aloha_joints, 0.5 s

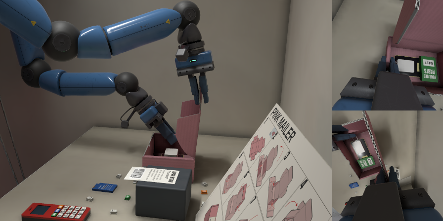R joints -20 46 63 -6 -97 -65, 693 -19 1014, 23 -2 -97, 97 -10 23, 13. L joints -13 6 88 -7 -53 11, 614 117 854, 67 -5 -74, -7 -100 0, 13. Torso joints 724. Base. Camera 663 -1057 1233, -6 97 -24, 100 7 3
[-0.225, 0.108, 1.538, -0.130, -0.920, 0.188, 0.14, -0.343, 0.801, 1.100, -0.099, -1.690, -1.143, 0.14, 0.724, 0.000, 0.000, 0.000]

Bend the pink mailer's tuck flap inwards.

[-0.221, 0.112, 1.514, -0.119, -0.903, 0.179, 0.07, -0.388, 0.633, 1.309, -0.228, -1.432, -1.161, 0.13, 0.724, 0.000, 0.000, 0.000]
